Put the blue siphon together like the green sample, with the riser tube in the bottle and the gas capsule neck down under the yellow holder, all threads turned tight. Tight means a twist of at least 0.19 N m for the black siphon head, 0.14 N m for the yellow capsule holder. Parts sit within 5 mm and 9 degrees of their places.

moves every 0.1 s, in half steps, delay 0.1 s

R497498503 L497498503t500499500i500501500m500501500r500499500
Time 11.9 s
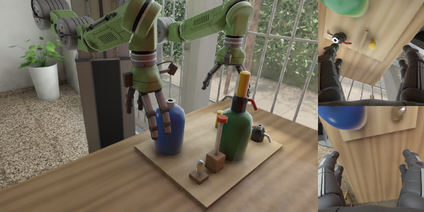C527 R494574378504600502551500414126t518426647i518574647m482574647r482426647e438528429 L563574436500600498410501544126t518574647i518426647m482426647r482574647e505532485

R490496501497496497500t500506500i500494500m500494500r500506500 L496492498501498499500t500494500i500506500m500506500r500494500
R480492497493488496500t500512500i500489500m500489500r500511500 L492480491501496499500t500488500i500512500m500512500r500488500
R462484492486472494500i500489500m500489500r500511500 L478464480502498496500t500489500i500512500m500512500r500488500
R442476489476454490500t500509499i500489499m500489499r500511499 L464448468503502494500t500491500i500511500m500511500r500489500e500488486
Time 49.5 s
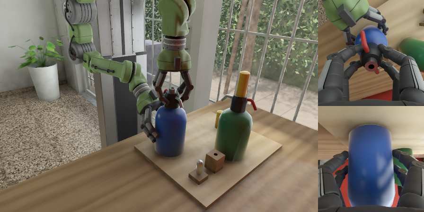C527 R510601407554559440575500566086t518448647i518550646m482554647r482444647e418558495 L512570404500600501600500495024t520520646i518479646m482481646r482521646e516518480

Ri501488500m501484500r501519500 L501498502500608500500
Ri501488500m501485500r501519501 L501498502498610501500
Rt500506500i501488500m501485500r501518501 L501498502498604501500
Ri501489500m501486500r501518501 L501498502500590500500
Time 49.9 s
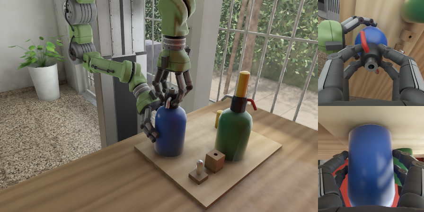C527 R510601407554559440575500566087t518447647i518550646m482554647r482444647e418558495 L512570404500600500565500424024t520520646i518479646m482481646r482521646e516515480

Ri501489500m501486500r501518501 L501498502500574500500i501532485m501531485r501468485
L501498502500564500500
L501498502500554500500e500500500
Ri501489500m501487500r501518500 L501498502500544500500
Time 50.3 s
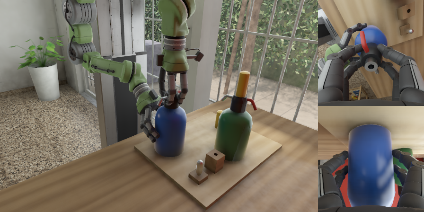C527 R510601407554559439575500566087t518447647i518550646m482554647r482444647e418559495 L512570404500600501520501402024t520519646i518479646m482481646r482521646e516513480

Ri501489500m501487500r501518500e500500500 L501498502500536500500e500508500
Ri501489500m501487500r501517500 L503498501500530500500t498479491i501532484m501530485r501468485
Ri501489500m501486500r501517501 L501498502500524500500i501532484m501530485r501469485
L501498502498520501500i501532484m501530485r501469485
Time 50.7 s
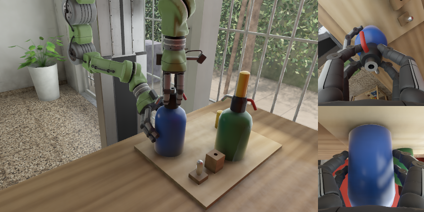C527 R510601407553559439576500566087t518448647i518550646m482555646r482444646e418559495 L512570404500600501498501400024t520519646i518479646m482481646r482521646e516514480

Rt500505500i501490500m501487500r501516501 L501498502498514501500i501532484m501530485r501469485
L501498502500508500500i501532484m501530485r501469485
Li501532485m501530486r501469485
Ri501490500m501488500r501516501 Li502532485m502530486r502469485
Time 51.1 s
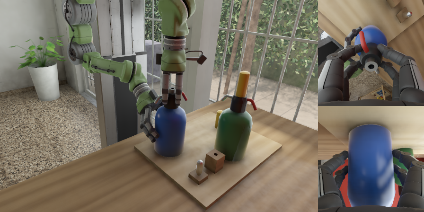C527 R510601407553559439576500565087t518447646i518550646m482555646r482444646e418559495 L512570404500600500492500400024t520519646i518480646m482481646r482520646e516514480

Ri501490500m501488500r501516501 Li502532484m502530485r502469485
Ri501491500m501488501r501516501 Lt499487495i501520492m501519492r501480492
Rt500504501i501491500m501488501r501516501 L502496504t500498499i500504499m500503499r500496499
Rt500503500i501494500m501493500r501510501 L501494502t500501500i500499500m500499500r500501500
R500498504t500501500i500499500m500499500r500502500 L503492501t500502500i500499500m500499500r500501500
R499498507t500499500i500501500m500501500r500499500 L501484502t499502500i500499500m500498500r500501500
R496496511t500498500i500501500m500501500r500498500 L502468504t499502500i500499500m500498500r500502500
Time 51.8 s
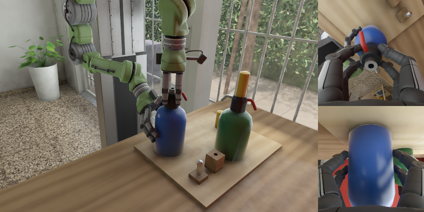C527 R510601407553559439575500566088t518447646i518551646m482556646r482443646e418558495 L512569404500600500491500400030t520522646i518476646m482478646r482523646e516513480

R488492517t500498500i500502500m500502500r500498500 L508452507500496500500t499507500i500494500m500492500r500507500e504486500
R476486529t500497500i500503500m500503500r500498500 L520442515500484500500t499511501i500488500m500488500r500513500e509488500
R467476539503500501500t500493500i500510500m500507500r500494500 L538444524503468501500t499500500i500501500m500501500r500499500
R464458545506500504500t500488500i500515500m500511500r500489500 L560460540503446503500t499489498i500515497m500515497r500485497
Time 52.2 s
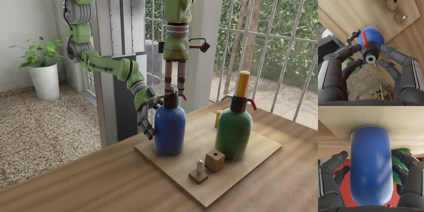C527 R506599411554559440575500566093t518444647i518554646m482558646r482441646e412556499 L515559405500600500500500400045t519530647i518469647m482470647r482531647e518510482

R466438540513500505500m500509500r500491500 L577484553503426501500t500496500i500505500m500504500r500495500
R477418526521500508500t500493500r500496500 L586512562502410499500t500497500i500504500m500503500r500496500
R492404506527500512500t500511500i500492500m500493500r500508500 L587536565502400499500t500493499i500509498m500509498r500491498
R508398483533500514500t500518500i500487500m500487500r500513500 L583554565502396499500t500500501i500500501m500500501r500500501
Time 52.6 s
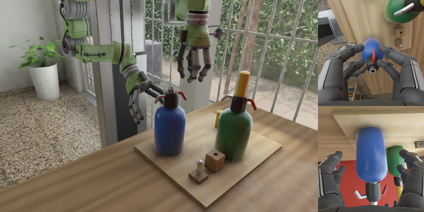C527 R499585418551569448575495566118t518433647i518567646m482568646r482431646e413554501 L532557417499600500556501417030t518523646i518477646m482477646r482523646e525516492

R523398463536498512500t500514500i500488500m500488500r500513500 L579568563502394499500t500501501
R535410442536498512500i500488500m500488500r500512500 L573576559502394499500
R548428427530498513500i500488500m500488500r500513500 L566580553502396499500
R557448414525496511500t500501500i500488500m500488500r500513500 L563584550501396497500i500499500m500499500r500501500e509564540
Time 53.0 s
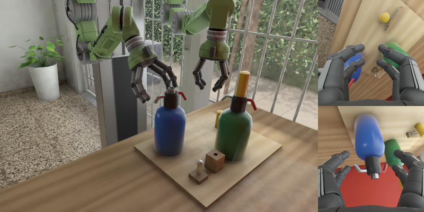C527 R504565409544584468575485564087t518449647i518552646m482553647r482447646e440555475 L549572430499600499599501483028t518522647i518478647m482478647r482522647e529532502

R560472411518494510500t500504500i500488500m500488500r500513500 L557582547501400497500e507554534
R559498413509492509500t500507499i500488500m500488500r500513500 L544574539502410499500
R559524418503486507500t500509500i500488500m500488500r500512500 L533562529502426499500
R559548422496482506500t500509500i500488500m500488500r500512500 L522542519501448497500
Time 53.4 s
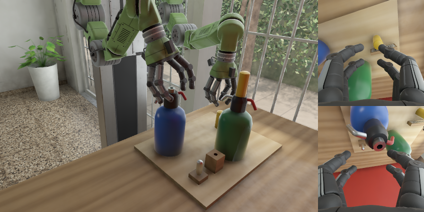C527 R518562390539590481572483567068t518454646i518537647m482539647r482462646e456547452 L561590439499600500585501552029t518522647i518477647m482477647r482522647e530543508

R553566429491480504500t500509500i500488500m500488500r500512500 L512526512499470498500
R549580438486478504500t500512500i500495500m500494500r500505500
R540586448485478505500t500512500i500495500m500495500r500505500 L499500503500498500500
R533582461484480503500t500512500m500496500
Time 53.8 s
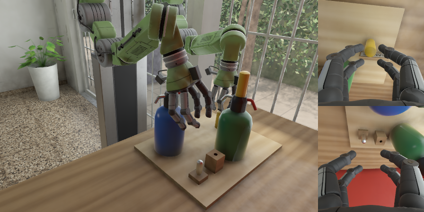C527 R530578375537591482561491579044t518466647i518526647m482527647r482473646e463546444 L563595440500600500573500568029t518522647i518477647m482477647r482522647e530545509

R525568473486482502500t500504499i500490498m500490498r500509498
R517550485487486501500t500501500i500499500m500499500r500501500
R510530493491492500500t500503499i500497499m500497499r500503499
R504512498t500511498i500489497m500489497r500511497
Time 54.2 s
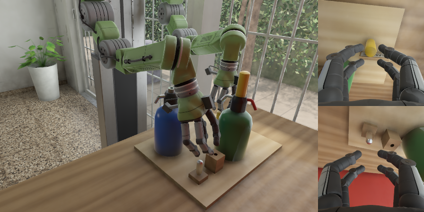C527 R535591369537590479551499586032t518473646i518521646m482522646r482478646e465547443 L563595440500600500574500568029t518522647i518477647m482477647r482522647e530545509

Rt500502501i500502501m500502501r500498501
Rt500499501
Ri500508502
hold
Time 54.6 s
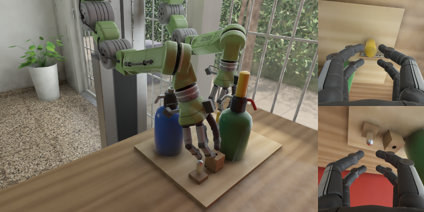C527 R535592369538590478551500586028t518477647i518521646m482522646r482478646e465547443 L563595440500600500574500568029t518522647i518477647m482477647r482522647e530545509

Rm500501500
L498498501
hold
hold
R496506502 L498506501
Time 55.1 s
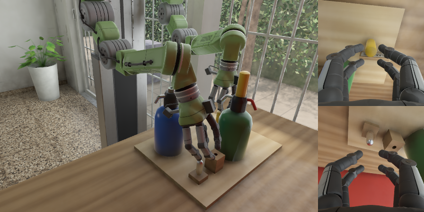C527 R535592369538590478551500586032t518476647i518524647m482524647r482476647e465547443 L563595440500600500574500568029t518522647i518477647m482477647r482522647e530545509

R496514502 L498514501
R495522503 L498522501
R495530504 L498532501
R497534503 L496540502
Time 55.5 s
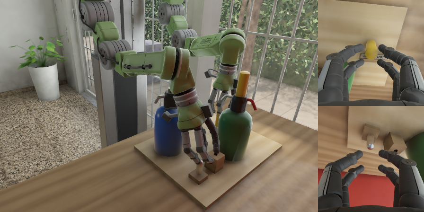C527 R534597369538590478551500586032t518476647i518524647m482524647r482476647e464548444 L563600440500600500574500568029t518522647i518477647m482477647r482522647e530547509

R498530501t500503500i500497500m500497500r500503500 L496542502
R498520501t500509500i500492500m500491500r500509500 L499536503
R497512503t500512500i500488500m500488500r500512500 L499528503t500497500i500503500m500503500r500497500
R499504503t500502499i500498499m500497499r500503499 L499518503t500491500i500509500m500509500r500491500
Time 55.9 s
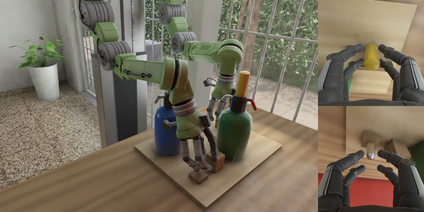C527 R534602369538590478551500586018t518484647i518518647m482517647r482483647e463549444 L563608440500600500574500568028t518522647i518478647m482478647r482522647e530549510

Rt500505498i500492497m500492497r500508497 L499510503t500495500i500504500m500504500r500496500
Rt500508496i500488495m500489495r500511495 Lt500495498i500508498m500508498r500492498
Rt500510497i500486496m500487496r500513496 Lt500498500i500503500m500502500r500498500
Rm500491497r500509497 Lt500495500i500505500m500505500r500495500
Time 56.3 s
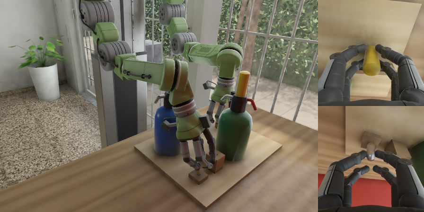C527 R534602369538590478551500586013t518486646i518514646m482507643r482493643e463549444 L563610440500600500574500568013t518515646i518486646m482485646r482515646e530550510

Ri500488496 Lt500497501
Lt500499500i500501500m500501500r500499500
Lt500496498i500507497m500506497r500494497
Rt500511496i500484494m500493497r500507497 L498500501t500495498i500508497m500508497r500492497
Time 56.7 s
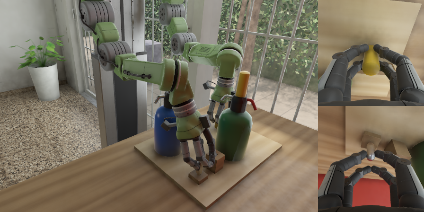C527 R534602369538590478551500586013t518486646i518514646m482506643r482494643e463549444 L563610440500600500574500568008t518512646i518488646m482487646r482512646e530550510

R499488503t500519491i500474486m500482490r500518490 Li500506498m500506498r500494498
R497474503t500524487i500466480m500475484r500525484 Li500506498m500506498r500494498
R494452507t500524487 Lt500496499i500506498m500507498r500493498
R492432512t500525487i500465480m500475485r500525485 Lt500495498i500507497r500492497
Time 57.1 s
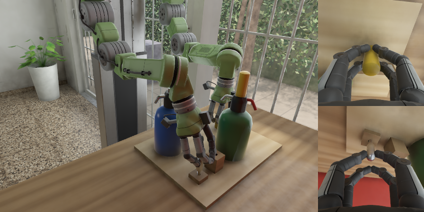C527 R534597369538590478551500586011t518487646i518514646m482505642r482495642e463549445 L563610440500600500574500568003t519510646i518491645m482490645r482510646e530550510

R488414521m500475485r500525485 Li500507497m500507497
R483402530
R478398539501498502500
R474396545
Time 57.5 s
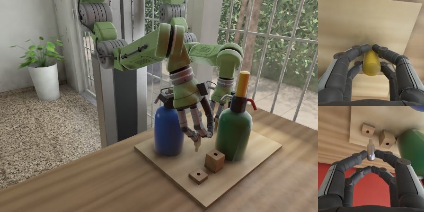C527 R530576375538590478550500586011t518487646i518514646m482505643r482495643e462547447 L563610440500600500574500568002t519509646i518491645m482491645r482510646e530550510

R473398547
R472400550
R469406556
R467412562
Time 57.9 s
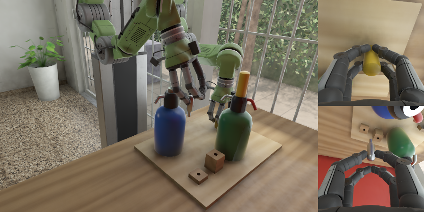C527 R524555386538590478550500586011t518487646i518514646m482505643r482495643e461543449 L563610440500600500574500568002t519509646i518491645m482491645r482510646e530550510

R464426565
R463444563 Li500508497m500508497r500492497
R468470554e473478537 Lt500495498e501502497
R477490541e472484535 Lr500491497e501504497
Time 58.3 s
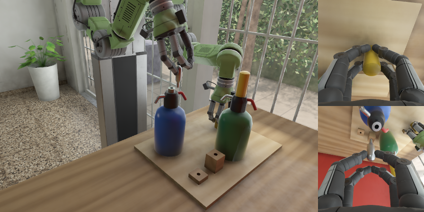C527 R516543399538590478550500586011t518487646i518514646m482505643r482495643e456539456 L563610440500600500574500568002t519509646i518492645m482491645r482510646e530550510

R487502524502502499500e484496523 Lr500491496
R493506510e493502510
R497504503e499500503
Re500500500 Li500507497m500507497r500492497
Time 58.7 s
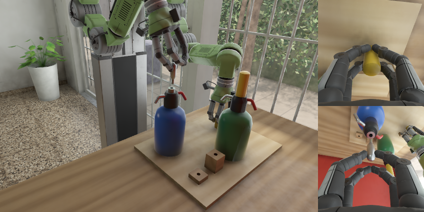C527 R515544402538590478551499586011t518487646i518514646m482505643r482495643e453538460 L563610440500600500574500568001t519509646i518492645m482491645r482509645e530550510

R499500503
L499498503
Lt499496498i500506497m500506497r500493497
Li500506498m500506498
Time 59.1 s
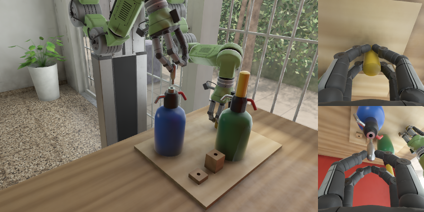C527 R515544402538590478551499586011t518487646i518514646m482505643r482495643e453539460 L563610440500600500574500568001t519509646i518492645m482491645r482510646e530550510

R497500503 Lt500497499
R495502504 Lt500496498
R495504504
R497508503 Li500507497m500508497r500492497
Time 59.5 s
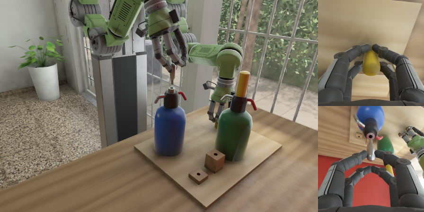C527 R514544403538590478551499586011t518487646i518514646m482505643r482495643e453539460 L563610440500600500574500568001t519509645i518492645m482491646r482509646e530550510

R497510503
R499508503
R499508503
R499510503
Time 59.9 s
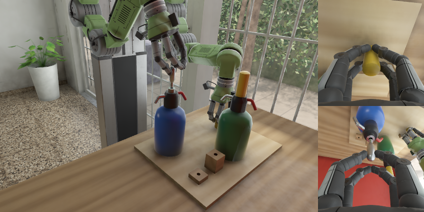C527 R514547403538590478551499586011t518487646i518514646m482505643r482495643e452541461 L563610440500600500574500568001t519509645i518492645m482491646r482510646e530550510

R499510503
R499510503
R499508503
R498508501
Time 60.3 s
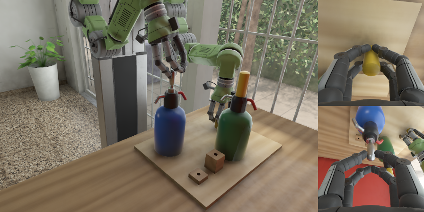C527 R514549403538590478551499586011t518487646i518514646m482505643r482495643e452542462 L563610440500600500574500568001t519509645i518492645m482491646r482510646e530550510

R498506501
hold
hold
hold
R497498503t500512495i500481492m500487494r500513494 L498490501
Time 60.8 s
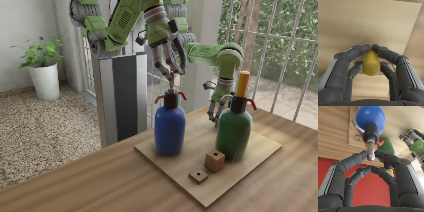C527 R514550403538590478551499586011t518487646i518514646m482505643r482495643e452543462 L563610440500600500574500568001t519509645i518492645m482491646r482510646e530550510

Rt500499500i500499500m500499500r500501500 L498478501500498500500
Ri500501500m500501500r500499500 L493460499500492500500
Rt500499500i500501500m500501500r500499500 L488440492500482500500
R495496504t500499499i500502499m500501499r500499499 L478420486500470500500
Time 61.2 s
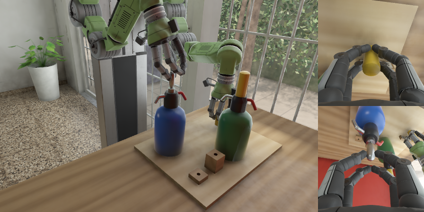C527 R514550403538590478551499586015t518485646i518516646m482507644r482493644e451543462 L562603440500600500570500571001t519509645i518492645m482491646r482510646e530548509

R490494507500502500500t500498499i500502499m500502499r500498499 L468406479500460500500
R477500517498508496500t500491500i500509500m500512501r500488501 L459400473500454500500
R462510528494516492500t500485501i500514501m500520503r500480503e486514517 L452398467500450500500e497444464
R450534540491522486500t500482501i500518501m500524503r500476503e439546572 L446400463501448502500e492428464
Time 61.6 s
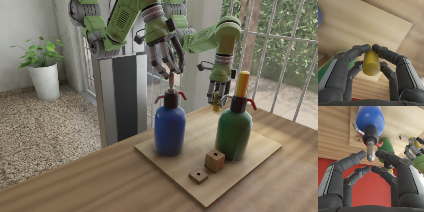C527 R511550405538589476555499584025t518479646i518520646m482513644r482487644e448546466 L555583434500600499545500589001t519509645i518492645m482491646r482510646e529540504

R446560549487528482500t500481500i500519500m500524502r500476502e413556604 L441404463501446502500e490422465
R452584549485526481500t500482500i500519500m500522501r500477501e395550617 L439408464500446500500e486418465
R464600541482522480500t500482500i500519500m500521500r500478500e383526620 L438410460500448500500e485416463
R479606532479518479500t500482500i500519500m500521500r500479500 L438412456500448500500
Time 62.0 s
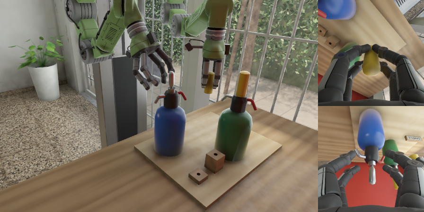C527 R500565414543580459569499572070t518456646i518542647m482540647r482459647e425555491 L541562426501600500506500600001t519509645i518492645m482491646r482510646e526522496

R490612522477514478500t500482500i500519500m500520500r500480500 L435416455500446500500
R505608506477508480500t500481500i500519500m500520500r500481500e442488538 L431422450499444503500e479430455
R518598492479502483500t500485500i500515500m500515500r500485500e465494514 L428430449499442503500e475430456
R529580478483500488500t500493500e501506493 L427444452498442501500e473446455
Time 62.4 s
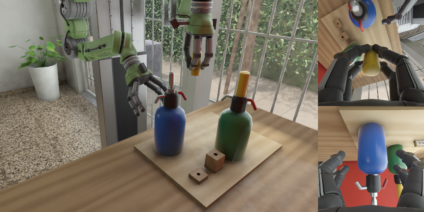C527 R500588417550566444576499566117t518433647i518566647m482565647r482435647e409554502 L526544415500600500464500593001t519509645i518492645m482491646r482510646e521506485

R537558465488498492500t500505501i500497500m500496500r500504500e528518479 L432466457498446501500e471468456
R539538460t500518500i500489500m500488500r500512500e540522473 L445488466498456501500
R536520464497500499500e540520473 L460502476500468500500
R526510475t500510499i500490499m500490499r500510499 L480510490500482500500
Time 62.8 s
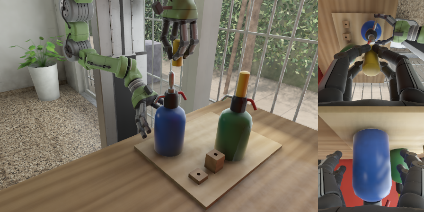C527 R507600409553559440575500566107t518440648i518563647m482562647r482438647e416558496 L513538405500600501433500574001t519509645i518492645m482491646r482510646e516502477

R516504486i500491499m500496499r500504499 L495510498498494501500
R506500495t500501500i500496500m500496500r500504500
Rm500499500r500501500 L500500504
R501498502t500503501i500486501m500483501r500517501 L500500504
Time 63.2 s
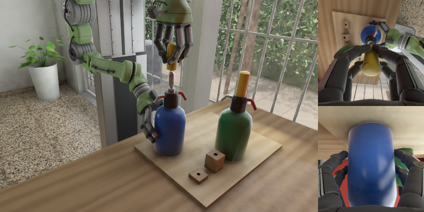C527 R510601406553559439575500566094t518446647i518555647m482557646r482444646e418559495 L511540404500600500429500570001t519509645i518492645m482491646r482510646e515504476

Rt500514501i500468498m500467498r500533498
Rt500523500i500457494m500455494r500544494
Rt500522500i500461495m500458495r500543495
Rt500519500i500465496m500463496r500539496
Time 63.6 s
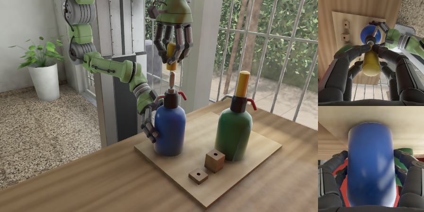C527 R510601406553559439575500566089t519447647i518552647m482554647r482445647e418559495 L511540404500600500429500570001t519509645i518492645m482491646r482510646e515504476

Rt500516500i500469497m500467497r500536497
Rt500512501i500475499m500473499r500530499
Rt500509501i500479500m500476500r500527500 L501502502
Rt500507501i500481500m500479500r500524500 L501508502500498500500
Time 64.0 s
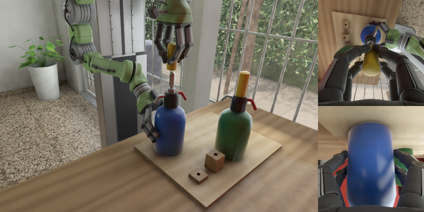C527 R510601406553559439575500566089t519446648i518552647m482554647r482445647e418559494 L511540404500600500429500570001t519509645i518492645m482491646r482510646e515504476

Ri500483500m500480500r500522500 L503520503500496500500
L503532503500494500500
Rr500523500 L501540502500492500500
Ri500482500m500479500r500524500 L499542503500492500500
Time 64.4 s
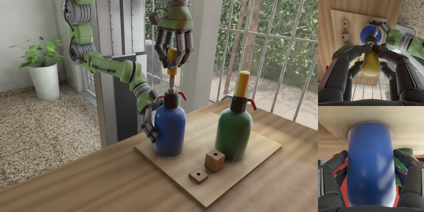C527 R510601406553559439575500566090t519446648i518552647m482554647r482445647e419559495 L512546404500600501426500568001t519509645i518492645m482491646r482510646e516510476

L499540503498492501500
Rt500509501i500480500m500477500r500525500 L501534502497492499500
Ri500479500r500526500 L502528504499492498500
Rt500510500r500526499 L499520503500494500500
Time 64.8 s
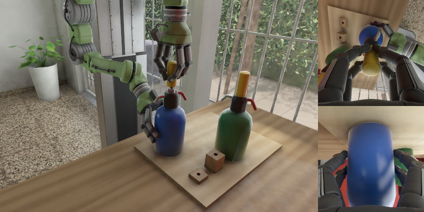C527 R510601406553559439575500566090t519446648i518552647m482554647r482445647e418559495 L512554404500600500422500563001t519509645i518492645m482491646r482510646e516518477

Rm500476499r500527499 L499510503
Ri500478499r500528499 L501506502500498500500
Rr500527499
Ri500479500m500477500r500526500
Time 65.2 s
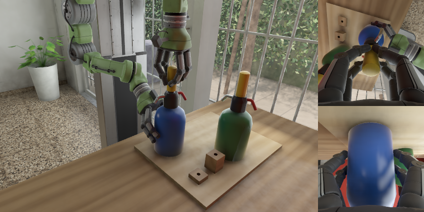C527 R510601406553559439575500566089t519446648i518552647m482554647r482445647e419559494 L512556404500600500421500561001t519509645i518492645m482491645r482509645e516519477

hold
Rt499508501i500481500m500478500r500525500
L499502503500506500500
L499502503500544500500
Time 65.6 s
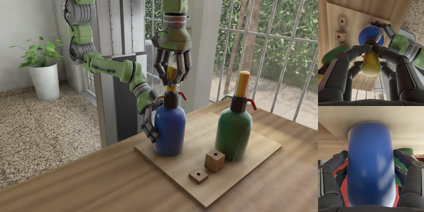C527 R510601406553559439575500566090t518446648i518552647m482554647r482445647e419559494 L512556404501600500422500562001t519509645i518492645m482492645r482509645e516519477

Re500498500 L499504503500586500500e501482506
Rt500510500i500479499m500477499r500527499 L499504503500604500500
L500504504500608500500
L500504504502610499500
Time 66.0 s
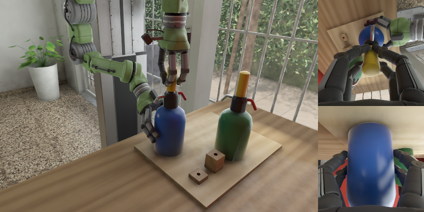C527 R510601406553559439575500566090t518446648i518552647m482554647r482445647e419558494 L512556404500600499482501598001t519508645i518492645m482492645r482509645e516515478

L499504503502612499500
L499502503503612501500t499495499i500508497m500508497r500492497
Rt500509501i500481500m500479500r500525500e498500501 L502502504500612500500e501474506
L502504504500610500500
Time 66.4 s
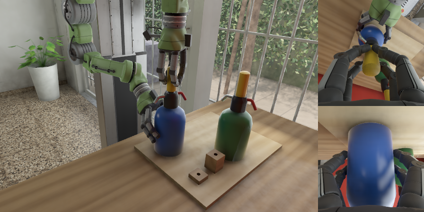C527 R510601406553559439575500566090t518446647i518552647m482554647r482445647e419558494 L512556404500600500561500579000t519508646i518492645m482492645r482509646e516510479

Rt500508501i500482500m500480500r500524500 L500504504500610500500t500496498i500507497m500506497r500493497
L499504503502612499500t500498499i500505498m500504498r500495498e501492502
L501504502502610499500t500499499i500503499m500502499r500497499e500500500
Rt500509501i500480500m500478500r500526500 L502502504500610500500t499500500i500502500m500501500e500502500
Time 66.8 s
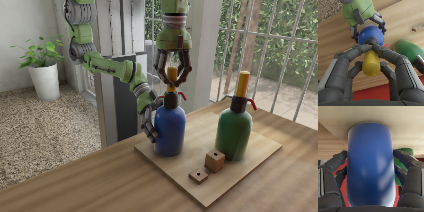C527 R510601406553559439575500566090t519446648i518552647m482554647r482444647e419559494 L511557404500600500600500508001t519508646i518491645m482492645r482509646e516508480

Rt500510501m500477500r500527500 L500502504500610500500t499499500i500503499m500502499e501502502
Rr500527499 L499504503500612500500t499498499i500505498m500504498r500495498e500502500
Ri500479499m500476499r500528499 L501504502502612499500e500502500
Rt500511500i500478499 L502502504502612499500m500504499e500502500
